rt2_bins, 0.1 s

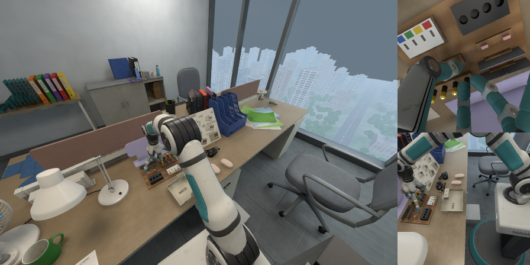R 674 57 876, 1 0 -100, 97 25 1, 17, tips 0 -17 147, 112 -36 130, 10 14 147, -10 14 147, -107 -35 134. Base. Camera 18 142 1550, 68 -42 -60, -52 -85 0

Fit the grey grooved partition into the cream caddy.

0 138 139 124 129 128 116 227 128 128 128 128 128 128 128 128 128 128 128 128 128 128 128 128 128 128
